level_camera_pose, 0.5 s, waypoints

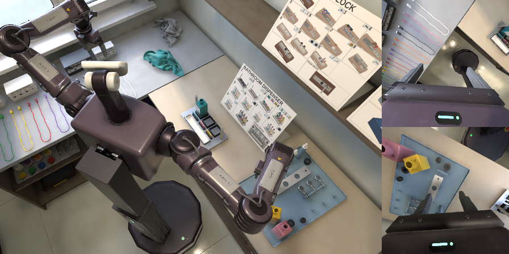R 259 1197 431, -1 100 0, -87 -1 50, 68. L -523 918 1007, 0 100 0, 90 0 -44, 110. Base. Camera 2190, -5 86 52, 100 6 0
R565799358499600500413499550068 L369729502500600500590500456110 B500500500

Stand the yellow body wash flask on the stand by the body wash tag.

R577808328500600501405500530068
